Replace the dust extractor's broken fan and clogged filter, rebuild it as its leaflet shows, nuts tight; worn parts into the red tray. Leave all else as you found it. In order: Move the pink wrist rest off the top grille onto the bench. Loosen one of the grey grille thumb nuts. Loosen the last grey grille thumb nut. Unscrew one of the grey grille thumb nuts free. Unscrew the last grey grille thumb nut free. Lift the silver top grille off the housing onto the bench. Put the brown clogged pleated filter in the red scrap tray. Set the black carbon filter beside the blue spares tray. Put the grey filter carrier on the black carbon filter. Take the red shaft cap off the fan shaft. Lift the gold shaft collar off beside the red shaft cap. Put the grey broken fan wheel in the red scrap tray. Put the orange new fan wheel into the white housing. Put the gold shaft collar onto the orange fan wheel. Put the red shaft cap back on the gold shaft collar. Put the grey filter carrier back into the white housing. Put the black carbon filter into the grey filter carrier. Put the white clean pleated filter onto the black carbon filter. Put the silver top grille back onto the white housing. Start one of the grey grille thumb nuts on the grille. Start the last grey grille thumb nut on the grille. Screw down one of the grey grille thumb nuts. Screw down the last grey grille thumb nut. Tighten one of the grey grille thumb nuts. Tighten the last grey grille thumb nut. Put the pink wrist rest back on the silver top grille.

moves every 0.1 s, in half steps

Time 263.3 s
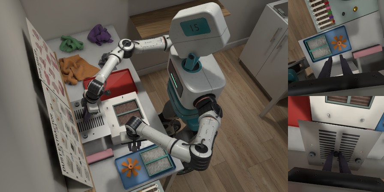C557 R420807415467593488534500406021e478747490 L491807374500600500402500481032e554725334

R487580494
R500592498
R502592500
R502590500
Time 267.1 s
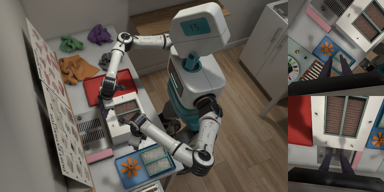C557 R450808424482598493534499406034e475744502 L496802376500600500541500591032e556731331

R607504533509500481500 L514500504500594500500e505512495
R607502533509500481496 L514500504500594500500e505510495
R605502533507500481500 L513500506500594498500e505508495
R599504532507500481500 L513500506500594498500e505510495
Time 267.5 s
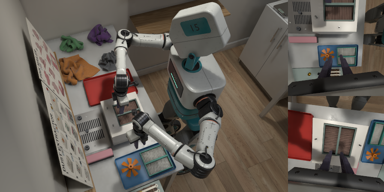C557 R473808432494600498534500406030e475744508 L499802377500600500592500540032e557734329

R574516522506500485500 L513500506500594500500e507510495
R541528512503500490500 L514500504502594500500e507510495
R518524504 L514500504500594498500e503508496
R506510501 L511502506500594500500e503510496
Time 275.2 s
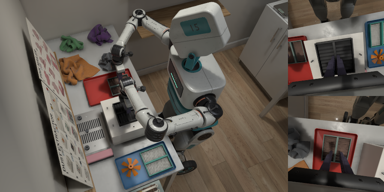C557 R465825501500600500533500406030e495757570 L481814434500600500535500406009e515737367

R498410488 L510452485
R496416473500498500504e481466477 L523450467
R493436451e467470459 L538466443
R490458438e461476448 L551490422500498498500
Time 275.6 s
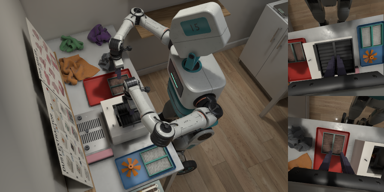C557 R463809493500600500534500406034e491751564 L488806424499600500535501406009e520732359

R491478444 L554500415
R494492459 L556500415e567500426
R497500479 L558500415
L558500415498498498500
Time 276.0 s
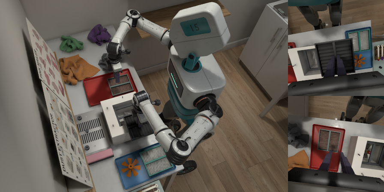C557 R462807486500600500534500406034e485748556 L500806405499600501536501407009e536733342

L556500415
R500500500 L556500415
L556504413498498500500e600522449
L556512415
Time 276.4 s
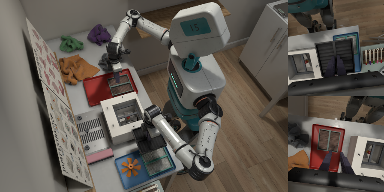C557 R462807486500600500534500406034e486749557 L512806386499600500537501407009e557738328

L553530422
L546550432
L534568446
L523580465
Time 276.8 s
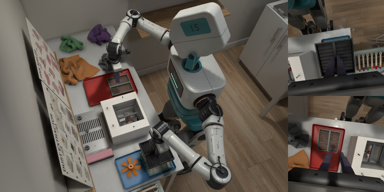C557 R462807486500600500534500406034e486749557 L521819372500600500537500407009e576748322

L513586482
L505584493
L500566498
L500548500e492504501
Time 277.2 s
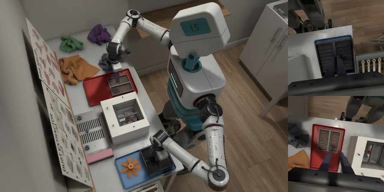C557 R462807486500600500534500406034e486749557 L522836371500600500537500407009e578754322

L500530500
L500518500
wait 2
L500502500500498500521
hold
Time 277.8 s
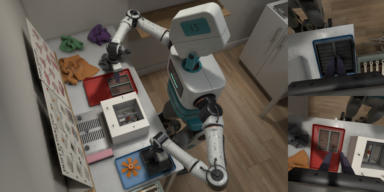C557 R462807486500600500534500406034e486749557 L522839371500600500537500407009e577754322

hold
hold
hold
hold
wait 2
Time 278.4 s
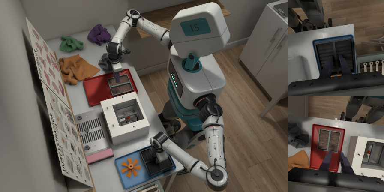C557 R462807486500600500534500406034e486749557 L522839371500600500538500407030e577754322

L500500500
hold
L500496500
L500480500
L500460502
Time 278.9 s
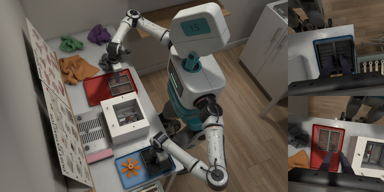C557 R462807486500600500534500406034e486749557 L522837371500600500538500407030e577754322

L498440502
L495424503500502500500
L490414517
L482414532
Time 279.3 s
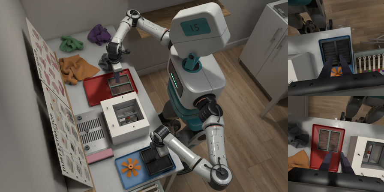C557 R462807486500600500534500406034e486749557 L521821373499600500537500407030e577750322

L467428548e431452515
L455446566500502498500e410444524
L447468578
L446486583
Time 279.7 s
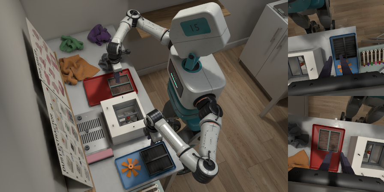C557 R462807486500600500534500406034e486749557 L512809386500600499536499407030e559740327

L444494585
L444498585
L444500585502502502500e414480565
L444502585e422482570
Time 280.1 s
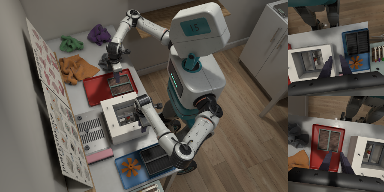C557 R462807486500600500534500406034e485749556 L500808405500600499536499407030e537734341

L442502585e428490571
L442502585e433496574
L442502585502502502500e439500578
L444510581e447504578
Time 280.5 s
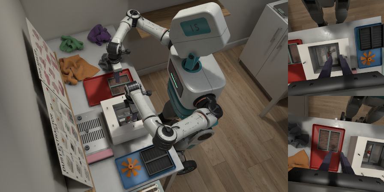C557 R462807486500600500534500406034e485749556 L487808425500600500535499406030e521733358

L459536561e457520561
L473562535e471534534
L486562514
L496546501
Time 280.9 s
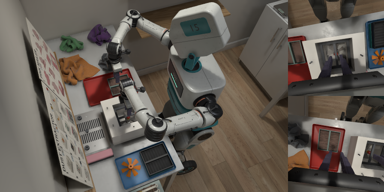C557 R462807486500600500534500406034e485749557 L481819434500600500535500406030e514738368

L500524498
L500508498500500500500
hold
hold
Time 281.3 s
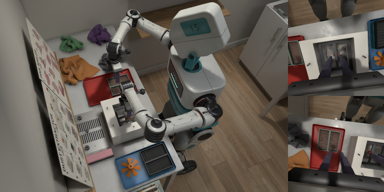C557 R462807486500600500534500406034e486749557 L481822434500600500535500406030e513740368

L500516500
L498532500
L500534500
L500526498
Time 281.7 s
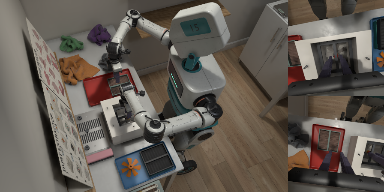C557 R462807486500600500534500406034e486749557 L481827434500600500535500406030e513743368

L500514500
L500506500
hold
L500500500500500500470
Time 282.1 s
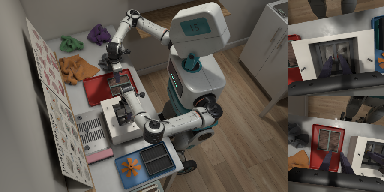C557 R462807486500600500534500406034e486749557 L481829434500600500535500406030e512744368

hold
hold
hold
hold
hold
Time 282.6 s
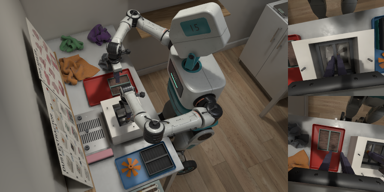C557 R462807486500600500534500406034e486749557 L481829434500600500535500406011e512744368

hold
hold
L500482500
L500464500
L500456500
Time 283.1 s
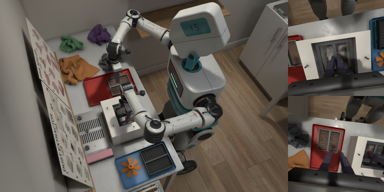C557 R462807486500600500534500406034e486749557 L481824434500600500535500406011e513742368

L500454500
L500452500
R501500496 L503452496
R509500477 L510450487e516470486
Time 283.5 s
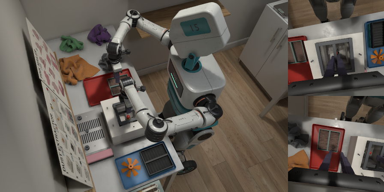C557 R462807485500600500534500406034e485749556 L482814433500600500535500406011e515737367

R518500454 L520450470e526466471
R526500429 L534468446
R532502412 L549490426
R536502402 L554500417
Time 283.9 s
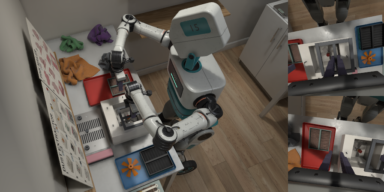C557 R469808468500600500534500406034e479747544 L490808420499600500535501406011e523733356

R536502402 L554500417500498498500
R538502402e480486410 L554500419
R538502402 L554500419
R535506404 L556500419e581508440
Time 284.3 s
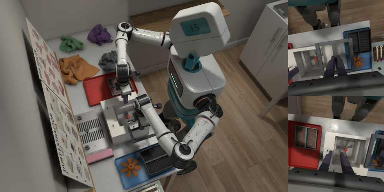C557 R477808446500600500534500406034e475745523 L502808402499600501535501406011e539735339

R533518410 L556500419
R523550438 L554502419498498498500
R512574469 L552506418
R503568490 L551520422
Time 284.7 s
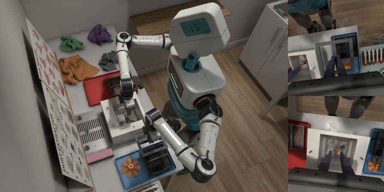C557 R481820434500600500534500406034e474750509 L514809384499600501536501407011e560740327

R500548498 L548534428
R500526500 L538554441498498500500
L528570457
R498500502 L518576474e529524496
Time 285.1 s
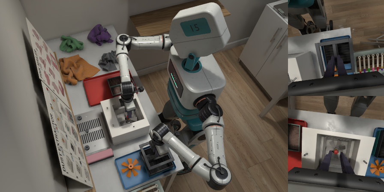C557 R481825434500600500534500406034e474753509 L522822372500600500537500407011e577750322

L510576485e510516499
L503562494
L500544498
L500528500
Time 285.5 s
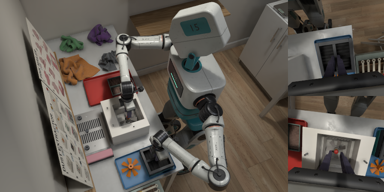C557 R481825434500600500534500406034e473753509 L522835371500600500537500407011e578753322

L500516500
L500508500
hold
hold
R500520498
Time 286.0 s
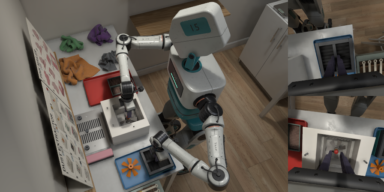C557 R481825434500600500534500406034e473753509 L522836371500600500537500407011e578754322

R500538498
R500540498
R500532498
R500518500
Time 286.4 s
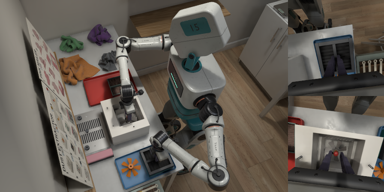C557 R481832434500600500534500406034e473757508 L522836371500600500537500407011e578754322

hold
hold
R500500500500500500466 L500502500500500500519
hold
hold
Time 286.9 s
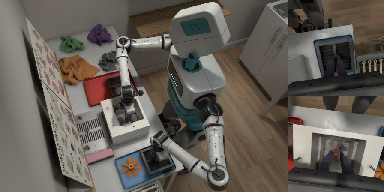C557 R481833434500600500534500406034e473758508 L522836371500600500537500407019e578754322

hold
hold
hold
hold
hold
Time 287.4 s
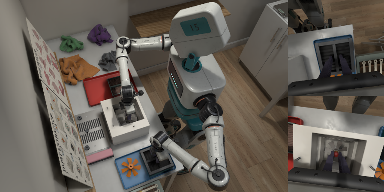C557 R481833434500600500534500406019e473758508 L522837371500600500537500407030e578754322

R500480500 L500484500
R500458500 L496466499500500500504
R500440500 L482454496
R496432499 L461454489500502500507
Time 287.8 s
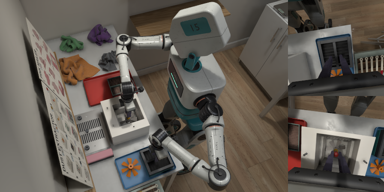C557 R481823434500600499534500406019e474754509 L520829370500600500537500407032e577752322

R480428499 L432470481
R460432495 L412490476500502500504e436478511
R435458489 L405500473500502500500
R415486486502498500500 L405502471500502500503
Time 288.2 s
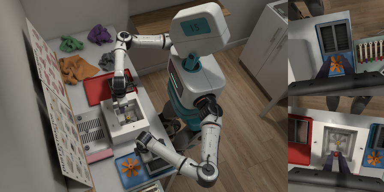C557 R470811432501600500534500406019e474748508 L500826364500600500535500406044e565748324

R411500488 L413516474
R419506489 L424530478
R445516492 L454536486
R472524496 L480536495
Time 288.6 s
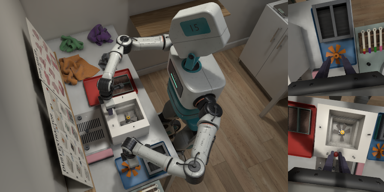C557 R455814430501600501535500406019e475749502 L487833361501600501535500406044e553750328

R490524499 L496524497
R498518498
R500510500
hold
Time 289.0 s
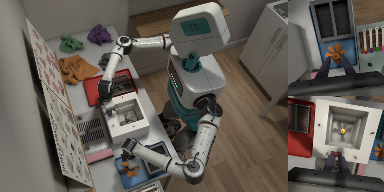C557 R454816430500600500535500406019e475751502 L487834360500600500535500406044e552751328

L500500500
hold
R500502500500500500516
hold
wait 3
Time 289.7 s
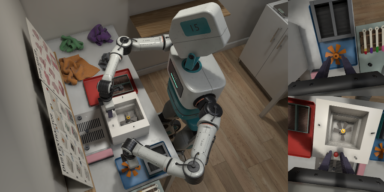C557 R454817430500600500535500406035e475751502 L487834360500600500535500406044e552751328

hold
R500496500
R500478500
R504462501
R530472504
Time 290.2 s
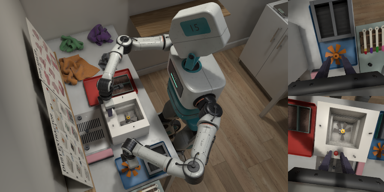C557 R454812430500600500535500406035e475749502 L487834360500600500535500406044e552751328

R559492510
R579500513
R587502514500500498503e499490524
R583516513
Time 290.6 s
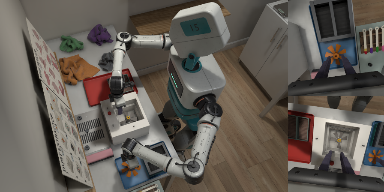C557 R471811433500600500535500406035e474747508 L487835360500600500535500406044e552751328

R573536512
R546560506
R516572502
R504560501
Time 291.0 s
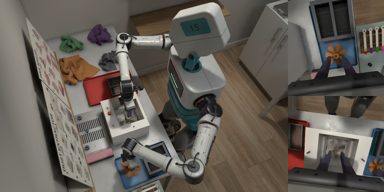C557 R481823434500600500535500406038e474752509 L487834360500600500535500406044e553751328

R500540500
R500520500
hold
hold
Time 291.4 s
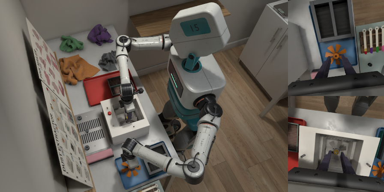C557 R481829434501600500535500406038e473755508 L487834360500600500535500406044e553751328

R500516498
R498532498500500502500
R498534498
R500528500
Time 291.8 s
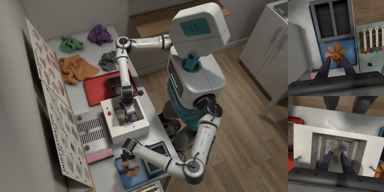C557 R481834434500600500535500406038e474758508 L487834360500600500535500406044e553751328

R500516500
hold
hold
R500500500500500500462
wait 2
